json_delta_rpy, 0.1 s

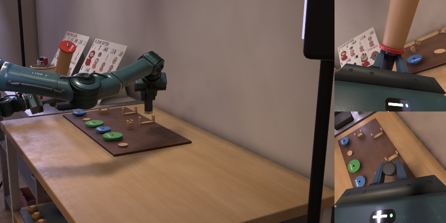R 630 -458 137, 58 41 -70, 59 -81 1, 29. L 647 -14 101, 80 -57 19, -35 -70 -62, 30. Base. Camera -820 -1267 508, 86 44 -25, 45 -89 0

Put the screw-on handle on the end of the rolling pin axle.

{"right": {"position": {"x": -6.6, "y": 14.8, "z": 15.4}, "rotation": {"roll": 1.3, "pitch": -2.3, "yaw": 3.1}, "grip": 0.16}, "left": {"grip": 0.16}}
